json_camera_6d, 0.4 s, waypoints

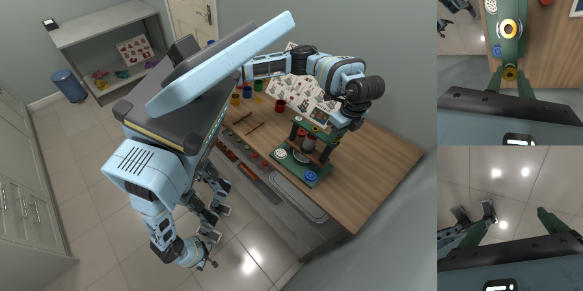R -73 645 1182, 8 60 80, -40 75 -52, 110. L 422 -32 741, 8 60 80, 91 -37 19, 30. Base. Camera 1716, -8 -60 -80
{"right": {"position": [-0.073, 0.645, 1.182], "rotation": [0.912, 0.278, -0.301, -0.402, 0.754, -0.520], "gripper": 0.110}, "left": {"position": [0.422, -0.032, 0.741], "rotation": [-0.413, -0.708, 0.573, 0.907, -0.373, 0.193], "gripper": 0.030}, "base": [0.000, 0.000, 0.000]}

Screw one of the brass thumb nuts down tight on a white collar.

{"right": {"position": [-0.073, 0.645, 1.181], "rotation": [0.919, 0.268, -0.290, -0.387, 0.757, -0.526], "gripper": 0.110}, "left": {"position": [0.423, -0.031, 0.741], "rotation": [-0.733, -0.508, 0.453, 0.676, -0.620, 0.399], "gripper": 0.045}, "base": [0.000, 0.000, 0.000]}
